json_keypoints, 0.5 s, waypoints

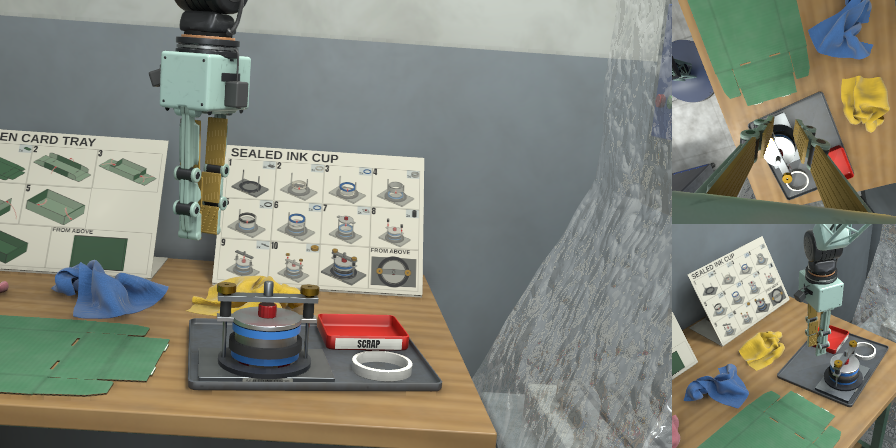R 697 -424 210, 0 0 -100, 91 -40 0, 41. Camera -554 -596 451, 98 -2 -18, -1 -100 7
{"arm": {"points": [697.2, -424.7, 330.4, 669.7, -412.0, 210.4, 725.2, -436.5, 210.4]}}

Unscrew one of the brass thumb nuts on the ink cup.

{"arm": {"points": [668.7, -449.5, 324.6, 657.8, -421.4, 204.6, 678.5, -478.5, 204.7]}}
